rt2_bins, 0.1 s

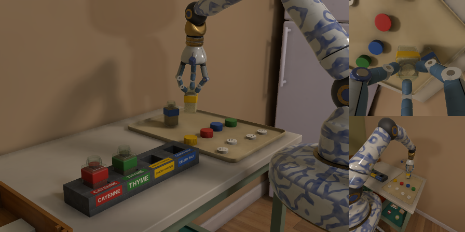R 609 -53 157, 8 -4 -100, 99 11 8, 29, tips 0 -22 146, 22 12 146, -18 11 146. Base. Camera -204 930 444, 64 -71 -29, -74 -67 0

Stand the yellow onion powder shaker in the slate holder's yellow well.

0 117 145 130 128 129 142 229 128 128 128 128 128 128 128 128 128 128 128 128
